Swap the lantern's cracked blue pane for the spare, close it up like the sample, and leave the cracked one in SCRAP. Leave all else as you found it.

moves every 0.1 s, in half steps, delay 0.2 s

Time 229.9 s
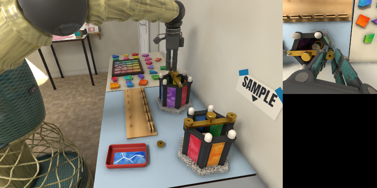C532 R531573435500600500498500600022e460502340

R498500501500392500500
R498500501501400502500e514538488
R500506500501436502500e516544487
R500512500
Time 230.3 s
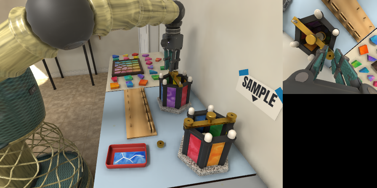C532 R531573435500600500428500569022e462509337

R500510500500496500500e505516496
hold
hold
hold
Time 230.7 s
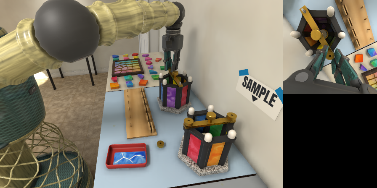C532 R531574435500600500421500561022e464513336

R498506501500544500500
R498506501500586500500e496484506
R498506501498604501500
R498506501498608501500e491476510
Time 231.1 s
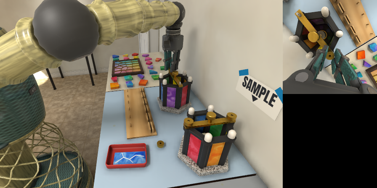C532 R531574435500600501443500582022e463511336

R498506501497610499500
R498506501497610499500e490472513
R498506501498610501500
R498506501498610501500e491474515
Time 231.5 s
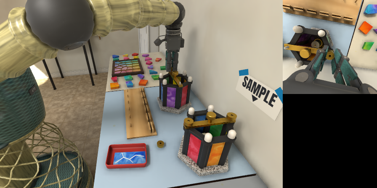C532 R531574435500600500519499598022e461505338

R498506501498608501500
R498506501498610501500e488472518
R498506501497610499500
R499506503498610501500e486470523
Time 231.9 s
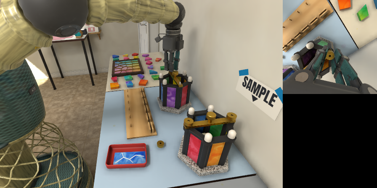C532 R531574435500600501589500545022e459499341

R499506503498610501500
R498506501498610501500e484468524
R500506500498610501500
R500506500498610501500e482468529
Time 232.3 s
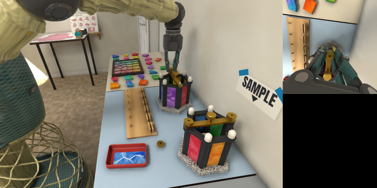C532 R531574435500600501594500467022e455492346

R501506502497614499500
R501506502498616501500e478466535
R501504502498614501500
R500504500497616499500e476468540
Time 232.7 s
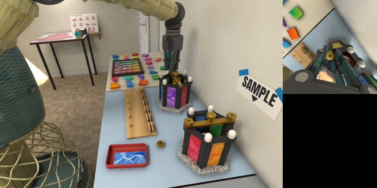C532 R531574435500600501548501412022e451485352

R500504500499618498500
R500504500499620498500
R500504500497620499500e471468555
R500504500497620499500
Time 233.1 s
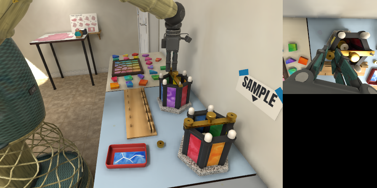C532 R531574435500600501465501406022e445477361

R500504500498620501500e471474560
R500504500497622499500
R500504500497620499500e469480565
R500504500497620499500
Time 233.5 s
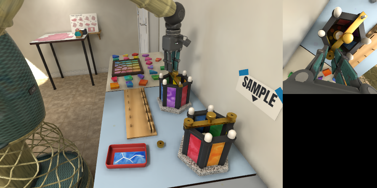C532 R531574436500600501402500479022e439472373

R500502500500620500500e469490567
R500502500498620501500
R500502500497620499500e469496571
R500502500497602499500
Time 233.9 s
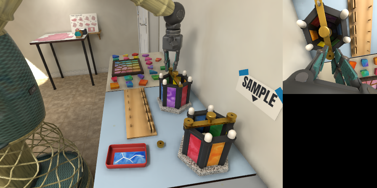C532 R531575436500600501416499554022e432469387

R500502500499558498500
hold
hold
R500502500498500501512
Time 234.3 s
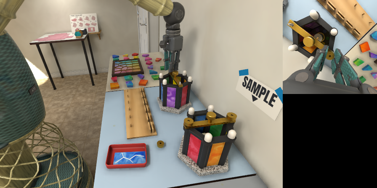C532 R531575436500600501449500586022e429469395

hold
hold
hold
hold
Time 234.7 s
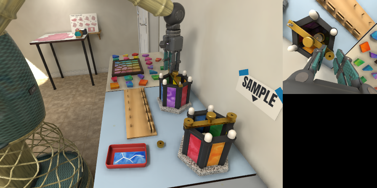C532 R531575436499600500449500586034e429469395

hold
hold
R500500500500452500500
R500500500500402500500e525500440
R501500497500384500500
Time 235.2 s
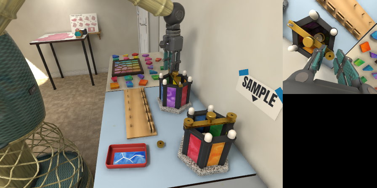C532 R531575436500600500438500578034e430469393

R499500498501382502500
R499500503501382502500e532512432
R501500502501382502500
R501500497501382502500e533520434
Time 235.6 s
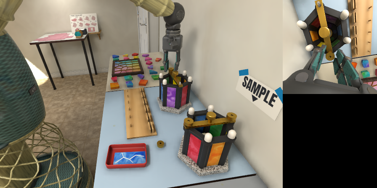C532 R531575436500600499400500501034e436470379

R498500501501382502500
R498498501501382502500
R501500502501384502500e531530444
R500500500502384499500
